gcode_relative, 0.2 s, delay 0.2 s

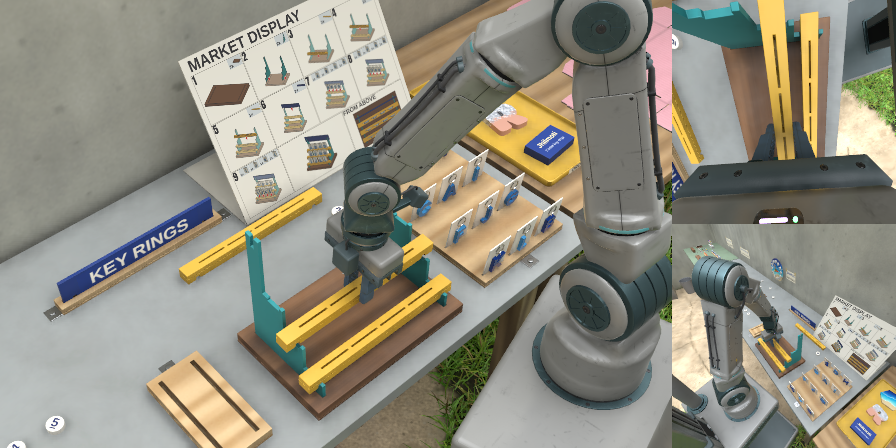R 390 91 908, 8 -2 -100, -96 27 -8, 24. Base. Camera -35 821 1895, 38 -59 -71, -84 -54 0

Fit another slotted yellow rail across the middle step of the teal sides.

G91 G1 X0.2 Y0.0 Z-2.4 A0.0 B0.0 C0.0 S0.0
